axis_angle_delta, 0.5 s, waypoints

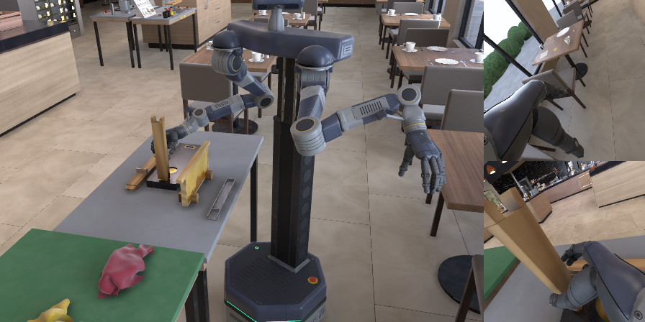R 331 -366 164, 76 42 -50, 48 -88 0, 64, tips 15 7 125, 24 86 125, 6 86 125, -10 40 65, -22 39 58. L 216 659 361, 14 3 -99, -49 -86 -10, 96, tips 15 12 123, 21 -106 124, 4 -106 125, -13 -107 122, -28 -104 102. Base. Camera 1295 1019 963, -64 -61 -46, -68 73 -1

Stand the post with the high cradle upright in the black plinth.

right position: -3.1 -5.3 1.6; rotation: -0.88 0.11 0.46 5.0; gripper: 6.4; thumb: 0.0 0.1 0.0; index: 0.0 0.1 0.0; middle: 0.0 0.0 0.0; ring: 0.0 0.0 0.1; little: 0.1 0.0 0.2
left position: 0.0 0.0 0.0; rotation: 0.42 -0.89 0.17 0.1
base: 0.0 0.0 0.0
